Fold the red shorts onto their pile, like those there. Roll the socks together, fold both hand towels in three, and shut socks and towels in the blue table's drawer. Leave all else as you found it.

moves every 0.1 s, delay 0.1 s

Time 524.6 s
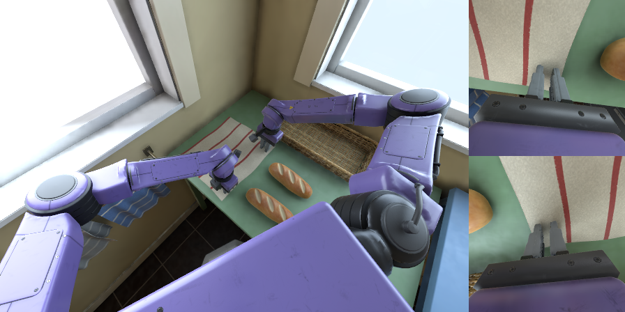C557 R529662360498600502427497568010e593570318 L486662311498600502573503432011e414586274 E474557

R496502504 L495502505501500501496
R496502504 L495502506
R496502505500500501490 L494502506500500500495
R495502505 L494502506
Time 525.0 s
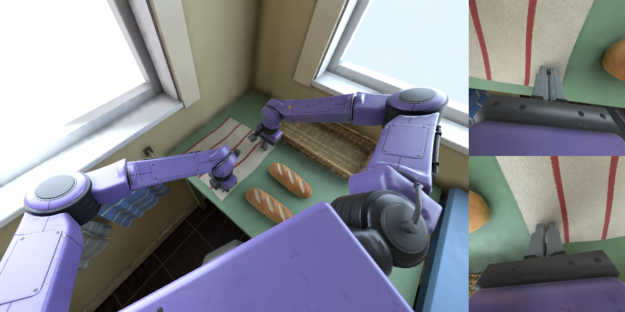C557 R529662361498600502427497568000e593570319 L485662312498600502573503432000e414585274 E474557

L495502505
hold
hold
hold
R499498502500500500510 L498498502501500501510
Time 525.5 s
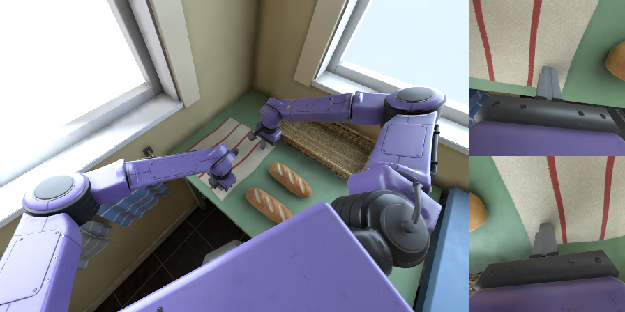C557 R528662361498600502427497568000e592570319 L484662313498600502573503432000e413585274 E474557

R499494501500500500517 L499494501501500501517
R501487500 L500487500500500500500
R502481498500500500510 L503481498500500500510
R504475496 L504476496499500499500
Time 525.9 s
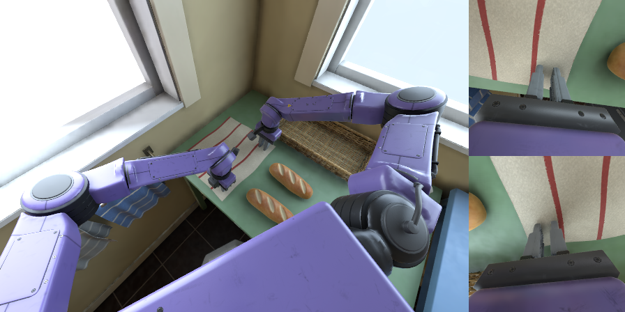C557 R528660361498600502427497568027e594569318 L484660313498600502573503432027e413583274 E474557

R503473496499500499509 L504473496499500499509
R503473497 L503473497498500498500
R503475497498500498504 L503475497498500499504
R502479497 L502480497
